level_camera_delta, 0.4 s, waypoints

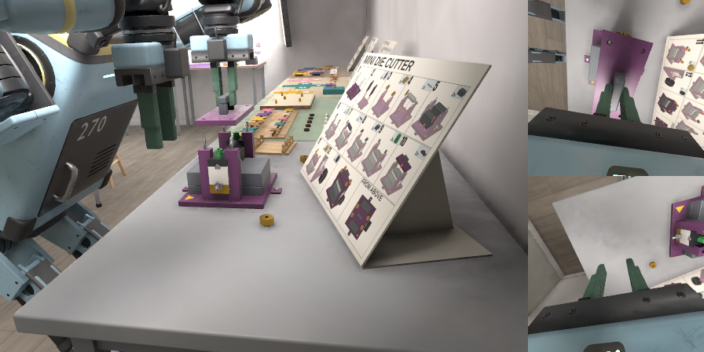R -146 124 542, 0 100 -1, 18 1 98, 37. L -80 117 806, 0 100 0, 98 0 -18, 16. Base. Camera 311, -1 33 94, 100 4 0

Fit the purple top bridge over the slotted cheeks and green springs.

R500500500 L496512499500500500491 B500500500
